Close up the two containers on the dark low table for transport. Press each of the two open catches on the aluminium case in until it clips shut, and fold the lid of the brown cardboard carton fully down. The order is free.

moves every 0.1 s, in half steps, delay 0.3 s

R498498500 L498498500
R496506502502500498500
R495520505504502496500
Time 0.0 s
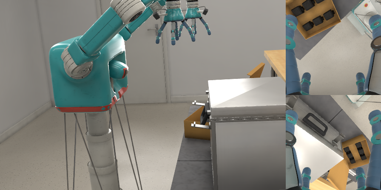C515 R529547654500600501518499598126t500427623i572500623m500572623r428500623e487509597 L559552739501600499482500402126t500573623i573500623m500427623r427500623e513511795

R493546511509504489500
R492574515514504484500
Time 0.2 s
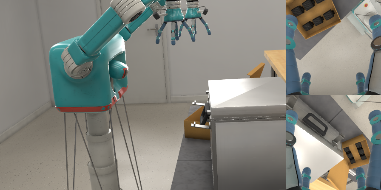C515 R529547654500600501518499598126t500427623i572500623m500572623r428500623e487509597 L559552739501600499482500402126t500573623i573500623m500427623r427500623e513511795

R490592519518504480500e495530458
R490598521520506478500
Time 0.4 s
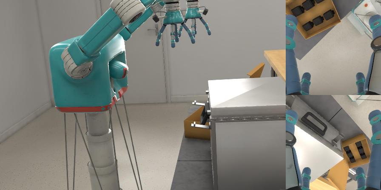C515 R529550655503600503519497598126t500427623i572500623m500572623r428500623e487509595 L559552739500600499482500402126t500573623i573500623m500427623r427500623e513512795

R489600523520508480500
R489600523520506480500
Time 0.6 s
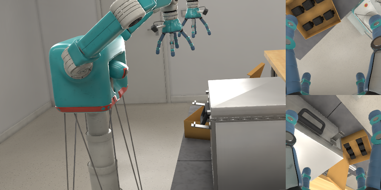C515 R528562657512599510520488597126t500427623i572500623m500572623r428500623e486514589 L559552739500600499482500402126t500573623i573500623m500427623r427500623e513512795

R491600523520506478500 L498496500
R491600525520506478500e517542488
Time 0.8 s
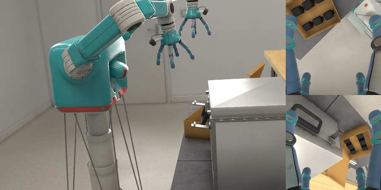C515 R528571659518597515521482596126t500427623i572500623m500572623r428500623e486516587 L559552739500600499482500402126t500573623i573500623m500427623r427500623e513512795

R489600525520506480500
R491600525520506478500
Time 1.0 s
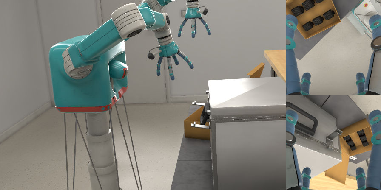C515 R527584662528593522522471593126t500427623i572500623m500572623r428500623e488523583 L559552739500600499482500402126t500573623i573500623m500427623r427500623e513512795

R491600525520506478500
R493600527521506477500
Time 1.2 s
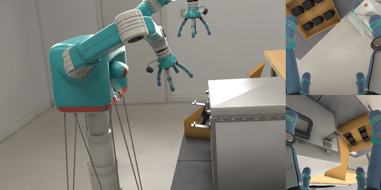C515 R527593665534590527521465591126t500427623i572500623m500572623r428500623e489525583 L559551739500600499482500402126t500573623i573500623m500427623r427500623e513511795

R495598529521506477500
R496598533521506475500
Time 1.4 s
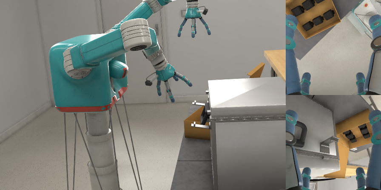C515 R526607668543584533520455587126t500427623i572500623m500572623r428500623e494538583 L559552739500600499482500402126t500573623i573500623m500427623r427500623e513511795

R499590542519508476500
R504580554520508478500e500636534
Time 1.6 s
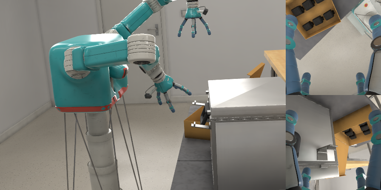C515 R526615670548579537519449584126t500427623i572500623m500572623r428500623e496544583 L559552739500600499482500402126t500573623i573500623m500427623r427500623e513511795

R514562565518506480500
R517544573514504482500
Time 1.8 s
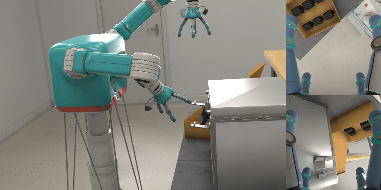C515 R526626674556572542516442580126t500427623i572500623m500572623r428500623e497560583 L559552739500600499482500402126t500573623i573500623m500427623r427500623e513511795

R516524565511504487500
R514510549507502491500
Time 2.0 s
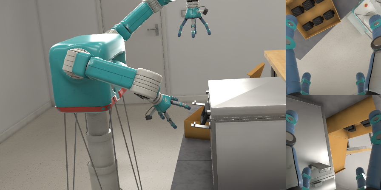C515 R527634680562565545514435575126t500427623i572500623m500572623r428500623e497575586 L559552739500600499482500402126t500573623i573500623m500427623r427500623e513511795

R509502527
hold
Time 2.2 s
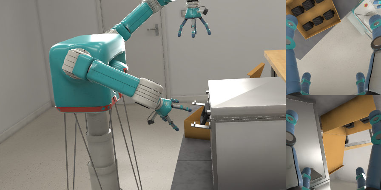C515 R529638688566559547511431572126t500427623i572500623m500572623r428500623e497586592 L559552739500600499482500402126t500573623i573500623m500427623r427500623e513511795

R498498502
hold
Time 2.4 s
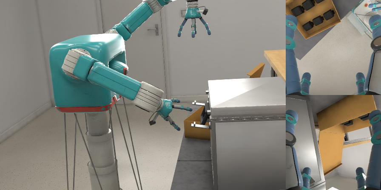C515 R531639693568556548509429570126t500427623i572500623m500572623r428500623e497590597 L559552739500600499482500402126t500573623i573500623m500427623r427500623e513511795

hold
hold
hold
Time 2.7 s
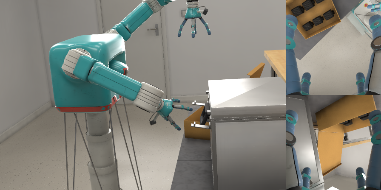C515 R531639693568556548509429570126t500427623i572500623m500572623r428500623e498591598 L559552739500600499482500402126t500573623i573500623m500427623r427500623e513511795

R498494498e504492502
hold
hold
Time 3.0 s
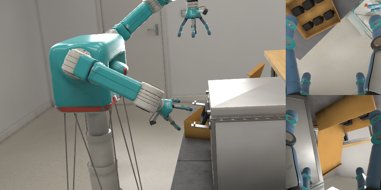C515 R531639693568556548509429570126t500427623i572500623m500572623r428500623e498591598 L559552739500600499482500402126t500573623i573500623m500427623r427500623e513511795

R500496500
R510486497500502498500
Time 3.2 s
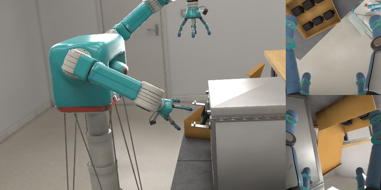C515 R531639693568556548509429570126t500427623i572500623m500572623r428500623e498590598 L559552739500600499482500402126t500573623i573500623m500427623r427500623e513512795

R519474494
R525462493
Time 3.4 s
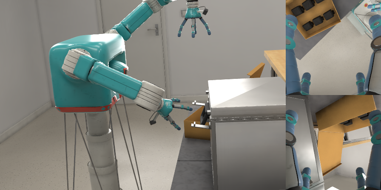C515 R531639693568556548509429570126t500427623i572500623m500572623r428500623e498590598 L559552739500600499482500402126t500573623i573500623m500427623r427500623e513512795

R527452493
R526444495
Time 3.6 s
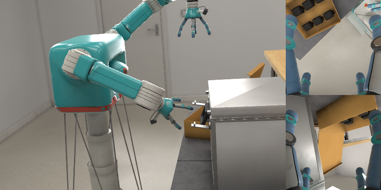C515 R533636692569555547509429570126t500427623i572500623m500572623r428500623e499588598 L559552739500600499482500402126t500573623i573500623m500427623r427500623e513512795

R522442497e514450496
R524446497e512454499
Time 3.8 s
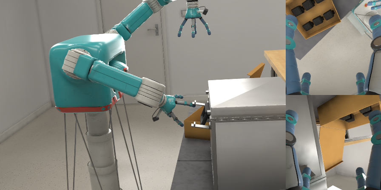C515 R536632692569555547509429570126t500427623i572500623m500572623r428500624e500584597 L559552739500600499482500402126t500573623i573500623m500427623r427500623e513512795

R528456497r498500499e510458497
R530466494500502500500r497500499
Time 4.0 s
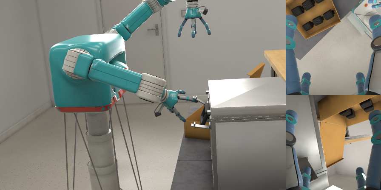C515 R538627691569555547509429570126t500427623i572500623m500572623r429500624e501582596 L559552739500600499482500402126t500573623i573500623m500427623r427500623e513512795

R526474497
R512488499
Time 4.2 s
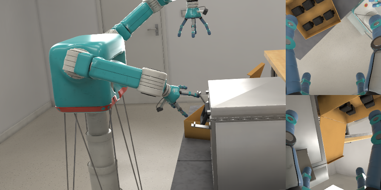C515 R541621691569555547509429570126t500427623i572500623m500572623r429500624e502574596 L559552739500600499482500402126t500573623i573500623m500427623r427500623e513512795

R502494500r500500499
Rr501500500
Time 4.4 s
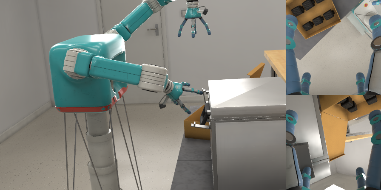C515 R544619690569555546510429570126t500427623i572500623m500572623r428500623e503573596 L559552739500600499482500402126t500573623i573500623m500427623r427500623e513512795

hold
R498500498 L500500500
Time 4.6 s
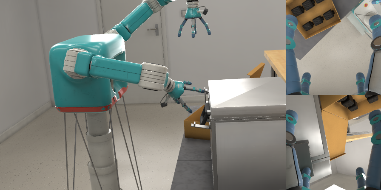C515 R545618690569555546510429570126t500427623i572500623m500572623r427500623e503571596 L559552739500600499482500402126t500573623i573500623m500427623r427500623e513512795

R485504492 L508508503500502496500
R470508481500500498500 L521520506497504492500
R451518463500504496500 L539538509494508485500
